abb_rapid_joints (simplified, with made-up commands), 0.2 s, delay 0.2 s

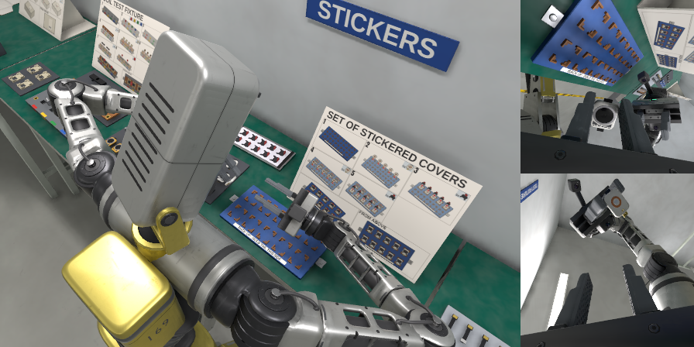R joints 62 51 -92 114 14 46 -166, 316 2 191, -19 94 28, -82 1 -58, 38. L joints 100 76 -109 129 -53 45 -116, 326 129 141, 0 -78 -63, 52 -54 67, 29. Torso joints 376. Base. Camera -105 -349 899, 49 42 -76, 65 -76 0
T_ROB_R: MoveAbsJ [61.7,50.8,-92.1,113.6,13.6,46.2,-166.4], v10, fine, tool0;
T_ROB_R: g_MoveTo 38.0;
T_ROB_L: MoveAbsJ [99.8,76.1,-109.1,129.3,-52.7,44.6,-116.5], v10, fine, tool0;
T_ROB_L: g_MoveTo 28.9;
Set_torso [376.4];
Set_base [0.0,0.0,0.0];

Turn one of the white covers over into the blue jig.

T_ROB_L: MoveAbsJ [91.1,74.6,-105.1,129.1,-34.0,35.2,-125.1], v200, fine, tool0;
T_ROB_L: g_MoveTo 26.8;
